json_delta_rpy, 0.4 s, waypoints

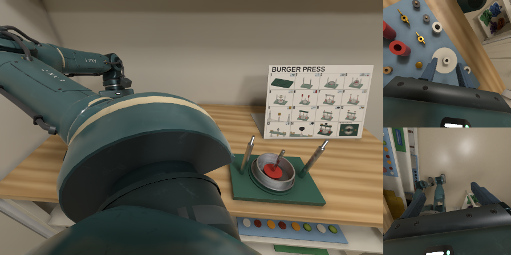R 307 -281 263, 0 0 -100, 0 -100 0, 110. L -43 593 121, -2 -51 -86, -94 -29 19, 46. Base. Head 72 39. Camera 55 81 482, 23 74 -64, 95 -30 0

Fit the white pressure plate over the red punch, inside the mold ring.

{"right": {"position": {"x": -0.2, "y": 0.2, "z": 0.0}}, "left": {"position": {"x": -16.1, "y": -20.9, "z": -52.9}, "rotation": {"roll": -4.8, "pitch": -12.9, "yaw": -7.2}}}
